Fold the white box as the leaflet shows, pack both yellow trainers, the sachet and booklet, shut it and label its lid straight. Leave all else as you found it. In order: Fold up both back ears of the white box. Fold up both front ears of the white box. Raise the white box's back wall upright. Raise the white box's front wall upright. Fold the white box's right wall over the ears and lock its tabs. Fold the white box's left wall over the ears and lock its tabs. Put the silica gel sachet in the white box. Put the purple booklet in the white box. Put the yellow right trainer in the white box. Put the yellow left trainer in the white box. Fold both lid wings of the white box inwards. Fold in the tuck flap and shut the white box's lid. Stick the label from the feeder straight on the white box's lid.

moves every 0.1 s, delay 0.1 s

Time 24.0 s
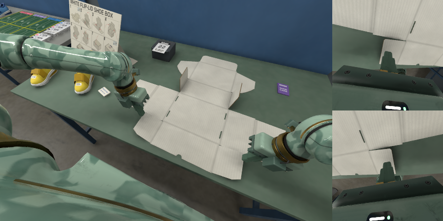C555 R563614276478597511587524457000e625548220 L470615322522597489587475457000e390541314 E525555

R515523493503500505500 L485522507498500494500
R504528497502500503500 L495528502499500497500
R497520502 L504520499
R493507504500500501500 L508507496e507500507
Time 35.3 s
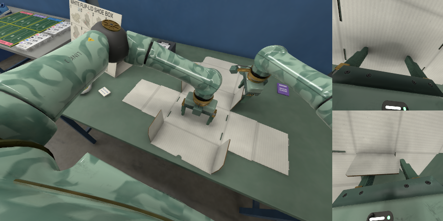C555 R586617350510598519516480597068e589553268 L528627324499600500590500456105e462544329 E525555

R491478483498500501500
R490479481
R488481478497500501500
R487483475497500501500
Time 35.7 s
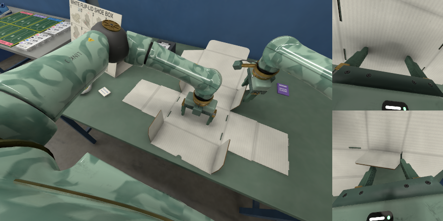C555 R583607343510598518516480597069e598547264 L528627324499600500590500456105e462544329 E525555

R485487472497500501500
R484491470
R483496469497499501500
R483500470497499502500
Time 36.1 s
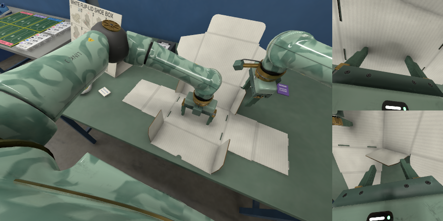C555 R575599331509598516517482597068e604543258 L528627324499600500590500456105e462544329 E525555

R484506472497500502500
R486510474497500501500
R489512479497500501500
R492512485 L500510501
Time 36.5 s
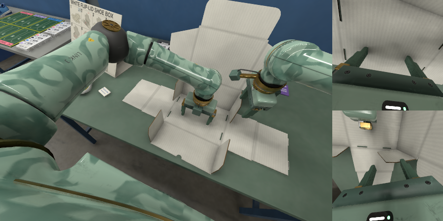C555 R569599319508599515517484597068e609541254 L528627324500600500590500456105e462544329 E525555

R496511492
R499509498 L500509501
R501508502
R502507503
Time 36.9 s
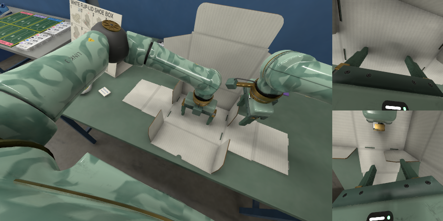C555 R565601313507599514517485597067e610542253 L528627324500600500590500456105e462544329 E525555

hold
hold
R501506503495504502500 L504495487
R500505504492507503500 L507482473
R499504502492508503500 L508475465499500500500
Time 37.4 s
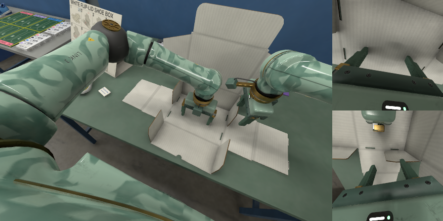C555 R565601313506599513517486597067e610542253 L528627324500600500590501457105e463543329 E525555

R499504501492509503500 L507477462497501500485
R499504502492509504500 L505484457494501500500
R499504502492509504500 L503491454491501500465
R499504502491509503500 L502495452490501500500
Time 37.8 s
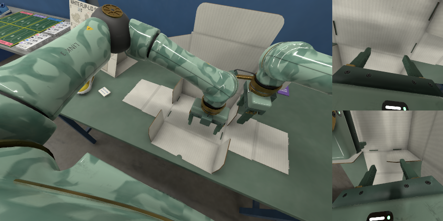C555 R564600314502600502531497595067e607540256 L531617305500600496590498456090e467536328 E525555

R499504502491509503500 L500496452490501501460
R499504502492509504500 L498496451491501501465
R500504502493509504500 L495497452492501501475
R501505502495506502500 L491499454492500501500
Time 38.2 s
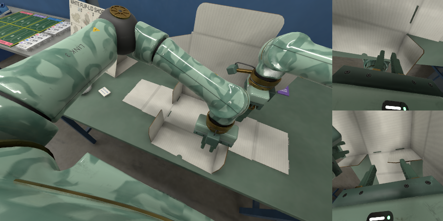C555 R562599314496600492542509590067e604538258 L531615284499598482589493455019e472537326 E525555

R501506501 L490501456494500501500
L504507465500500499500
L519511477505500497500
L520500495507500497500
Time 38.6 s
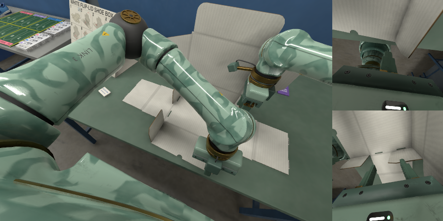C555 R562599314494599489546512588067e604538259 L529616265499597476589490455000e478538323 E525555

L513486510507500498500
L508480515506500499500
L507479514506500499500
L509479516508501498500
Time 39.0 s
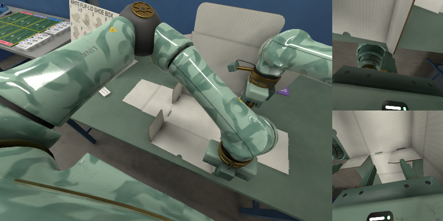C555 R562599314494599490546512588067e603538259 L536612266502599486589492454000e484532319 E525555

L510479520510501498500
L513481525511500498500
L515483529511499497500
L515488532512499497500
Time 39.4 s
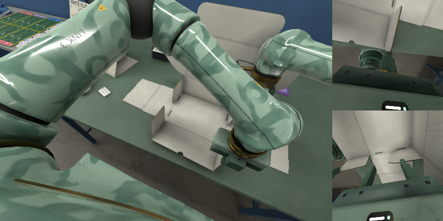C555 R562599315494599490546512588068e603538259 L539603272504600497588495453000e485522317 E525555

R501506500497500501500 L515494532513500496500
L514499530516500495500
L513504528517499494500
L511506526517499493500
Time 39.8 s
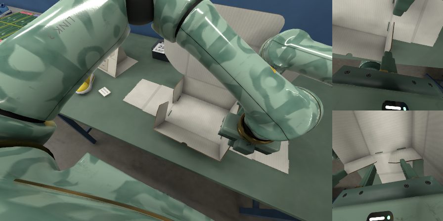C555 R563599315494599489546512588068e603538260 L546597285511598518588499453000e486515314 E525555

L509507524517500492500
L509509524516500492500
L509511523514500493500
L508513521512500495500
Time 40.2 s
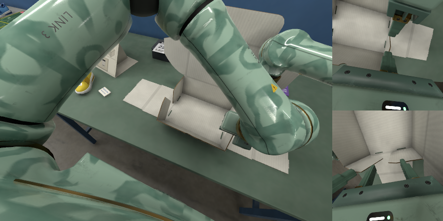C555 R563599315494599489546512588068e603538260 L550595295523588542588499453000e488511311 E525555

L506515518510500496500
L503514511505500498500
hold
hold
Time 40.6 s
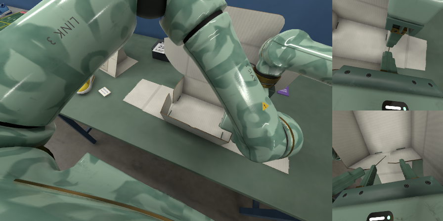C555 R563599315495599490546511588065e603538260 L553596301531578555588499452000e491511308 E525555

L500514505499499502500
hold
hold
L499507501
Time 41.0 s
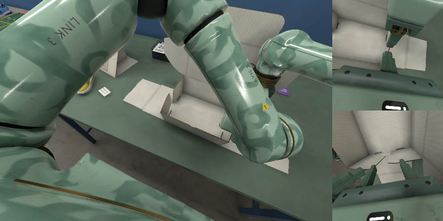C555 R563599315495599490546511588065e604538260 L553596301530578555588499453000e491511308 E525555

L498500496498500502500
R503506503496500502500 L496497491493500504500e495499504
R504506506496500502493 L493495486489499506500e492500507
R503506506 L492497484486500508500
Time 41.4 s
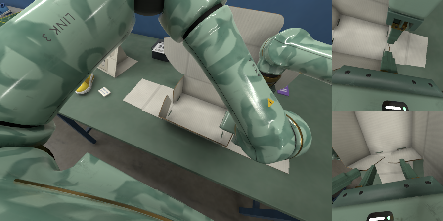C555 R563599315493599488546514588065e603538260 L552594297527583550588500453000e490510308 E525555

L492498482485500508500
L490500478485500507500
L487504474485500506500
R501506501 L485508471485500505500
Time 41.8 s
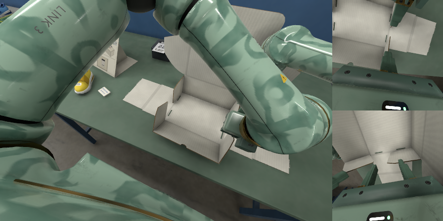C555 R563598316493599487546515588059e602538260 L548593289518593533588500453000e487510311 E525555

L484511469485501505500
L483512467485501505500
L485511469486501505500
L491507481491500503500
